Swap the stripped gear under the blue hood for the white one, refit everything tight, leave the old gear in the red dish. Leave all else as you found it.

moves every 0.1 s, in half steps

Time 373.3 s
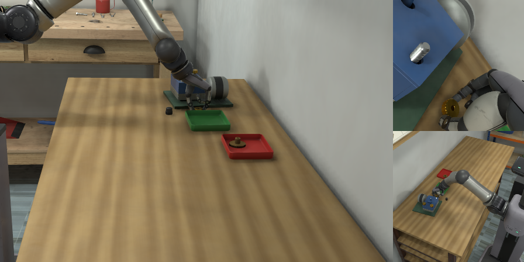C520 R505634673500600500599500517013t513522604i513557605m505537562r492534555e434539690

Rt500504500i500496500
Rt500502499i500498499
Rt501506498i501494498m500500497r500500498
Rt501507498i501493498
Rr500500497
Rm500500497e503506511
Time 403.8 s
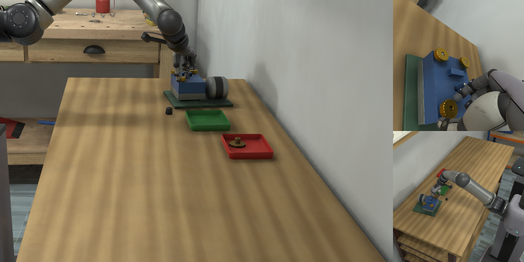C520 R493615689500600500541500591018t513518605i512560606m506537562r492534555e429536700

R496500499500366500500
R496498501499366502500e554566458
R498498499499366502500
R498498501500374500500
R498498501500412500500
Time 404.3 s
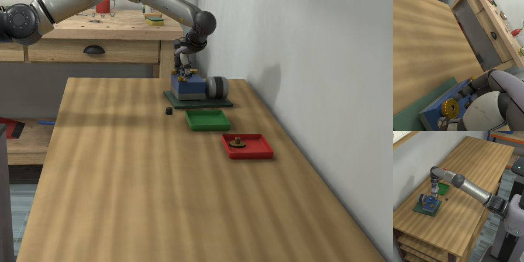C520 R492615688500600500444500583018t513518605i512560606m506537562r492534555e440550691

R498498501500456500500
hold
hold
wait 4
R498500501
hold
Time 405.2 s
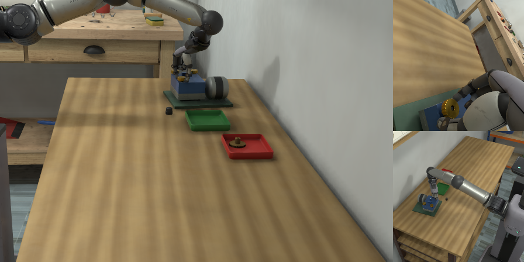C520 R492615689500600500429500571018t513518605i512560606m506537562r492534555e442553690

hold
Rt499506500i500493500
R498498501500502500500
R498498501500506500500t500506500
R498498501500516500500t501502499i501496499
R498498501500536500500t501506498i502491497m500500499r500500499
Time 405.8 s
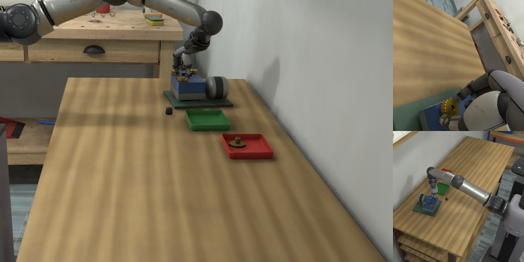C520 R492615689500600500432500573012t512522605i512556606m506537562r492534555e441552690

R498498499500558500500t501511497i502487496m500500497r500500497e484474510
R498498499501590498500t502513497i502487496
R498498499501616498500m500500497
R498498499500634500500i502487496m500500497r500500498e452440540
R496498499500640500500r500500498
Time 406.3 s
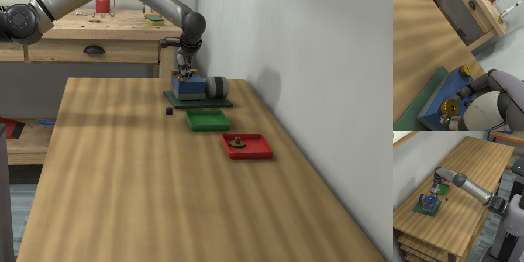C520 R492615689500600500494500600010t512523604i513555605m506537558r492534552e435542694

R498498501500640500500i501487496m500500497r500500498
R496498501500640500500e436460568
R496498501500640500500m500500497r500500498
R496498499500640500500
R496498501500640500500e429504591
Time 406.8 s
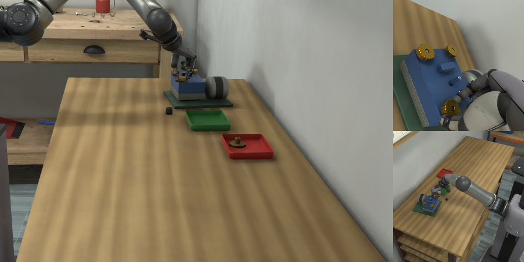C520 R492615689499600500585500553010t512523605i513555605m506537554r492534549e421534710

R496500501500638500500m500501498r500501498e433512582
R496498501498624499500
R498498501499606498500
R498498501499594498500
R499498502500594500500r500501500
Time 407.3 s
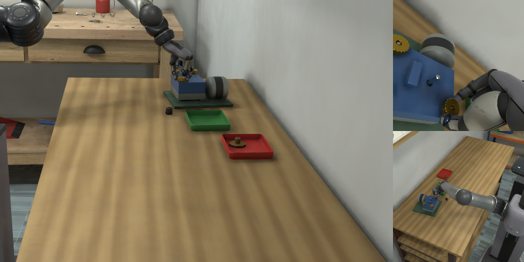C520 R492615689500600501594500466010t513524604i512556605m506538553r492535547e410541728

R499498502500600500500
R499498502500608500500e505650554
R498498501500620500500
R498500499500632500500
R498498499499640502500e576572464
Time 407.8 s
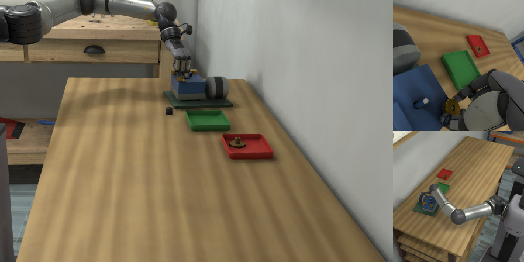C520 R492615689500600501537501407010t512524604i512556605m506538552r492536547e412570738

R498498499499642502500
R498498499499642502500
R498498499500628500500
R498498499500586500500
hold
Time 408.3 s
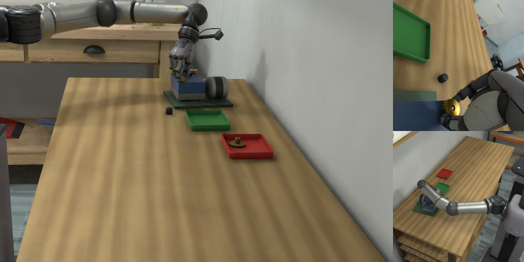C520 R492615689501600499445500417010t512524604i512555605m506538552r492536547e430574724

hold
R498498501502502501500
hold
hold
R498498499502494501500t501508498i501491498
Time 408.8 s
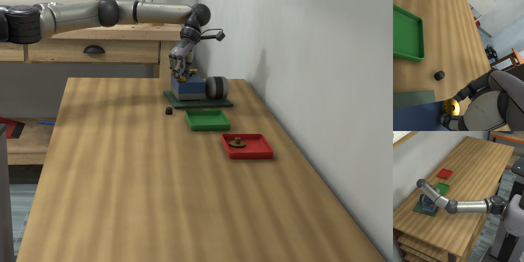C520 R492615689501600500440500420011t512524604i512555605m506538552r492536547e431574723

R498498499500482500500t500502500i500498500
R498498499500442500500t500499500i500501500
R498498499500400500500t500498500i500502500
R498498501500370500500t500497500i500503500e409488575
R496498501498358499500t500496500i500504500
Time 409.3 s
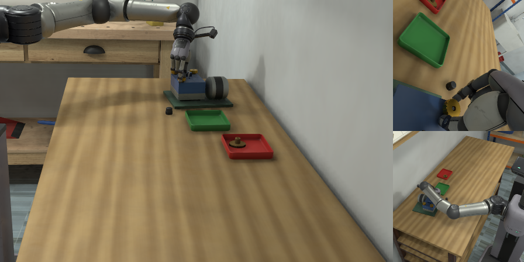C520 R492615689500600501486501401015t513521605i512558606m506538552r492536547e421573732

R496498499499356498500e415444546
R496498499499358498500i500501500m500500502r500499501
R497496497499372498500m500499505r500499504
R497496497497384497500m500498506r500498505e487348446
R497496497497396497500m499499506r500498505
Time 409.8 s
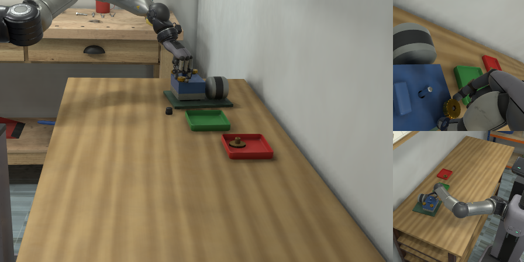C520 R492615689500600502577501437018t513518605i512561606m506537557r492535550e409551734

R497498497497406497500m499500505r500499504
R497500497498414499500r500500503e534356326
R497500497498416499500e536396325
R497500497499408502500m500500501e535446364
R498500499498396499500r500500501e537492432
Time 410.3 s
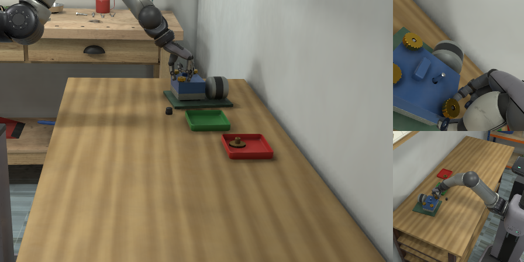C520 R492615688499600501600501500018t513518605i512561606m505536562r492534555e414523702

R499498502499382498500e547530491
R501498504499370498500e562560523
R499498502501362498500e572570509
R498498499500358500500e577574488
R497498497500356500500e575568466
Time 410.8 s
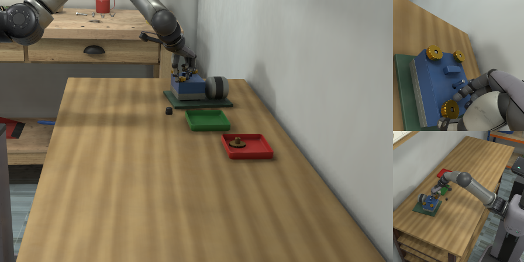C520 R493615689500600500557500582018t513518605i512561606m505536562r492534556e427534700

R495498496500356500500e570576469
R494498498499358502500
R496500499499358502500e556580467
R496500501499376502500
R496498499500420500500
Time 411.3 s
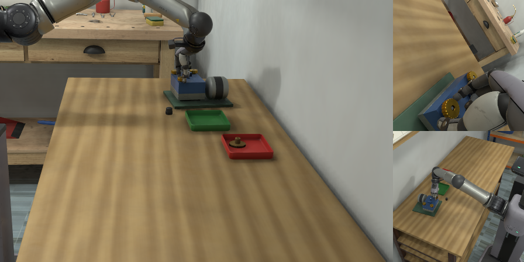C520 R492615688500600500455500589018t513518605i512561606m505536562r492534556e440549693

hold
hold
R498498501
hold
Rt500506500i500493500
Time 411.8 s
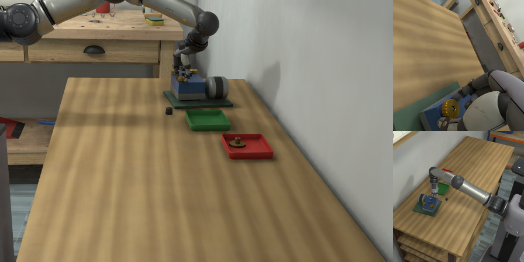C520 R492615688500600500442500581018t513518605i512561606m505536562r492534556e441551692

hold
R498498501500504500500t500506500i501493500
R498498501500510500500t500502499i501495499
R498500499500522500500t500507498i501491497m500500499r500500499
R498500499500542500500t501513496i502486495m500500497r500500497
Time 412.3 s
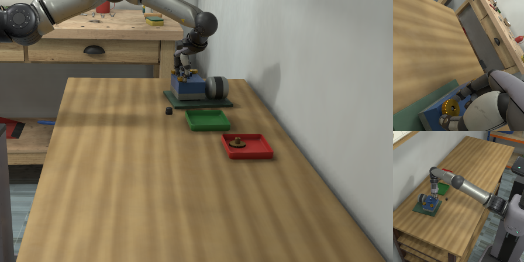C520 R492615689500600500449500586011t512523604i513555606m505536561r492534555e440550692

R498498499500566500500t501514496i502485495
R498498499500596500500t502514496m500500497e469458526
R498498499500618500500m500500497r500500498
R498498499500632500500r500500498
R498498499500634500500m500500497r500500498e443454558
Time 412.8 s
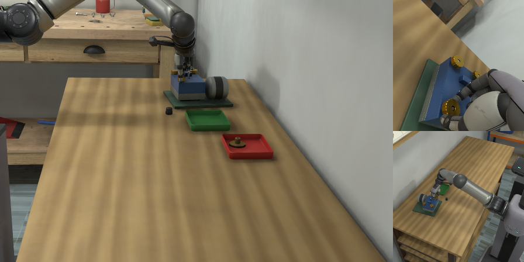C520 R492615689500600500526500597010t512523604i513555605m505536557r492534551e433541698

R498498499500634500500
R498498499498634499500t503514496m500500498r500500498
R498498499498634499500e429486583
R498498499500632500500m500501498r500500498
R498498499500628500500
